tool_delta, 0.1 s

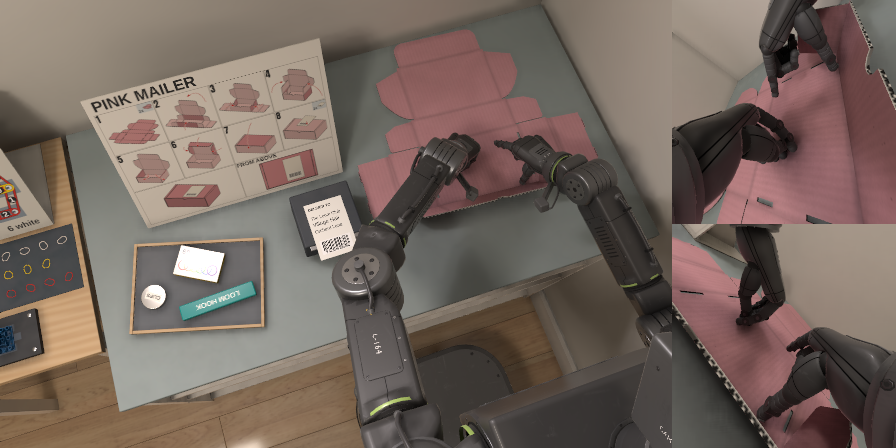R 371 1062 468, -13 97 18, -54 -22 81, 58, tips 12 -8 104, 13 89 104, 5 36 62, -8 33 55, -18 32 50. L 266 1076 466, 0 100 2, -66 1 -75, 0, tips 12 -50 99, 20 -37 101, 3 -38 102, -10 -42 102, -23 -44 92. Base. Camera 1888, 0 95 30, 100 0 0

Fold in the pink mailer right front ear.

R521479496500500500504t502495499m500500500r500500500l500500500 L509511501500500500500t503482486i498510495m501504498r500500500l500499500 B500500500
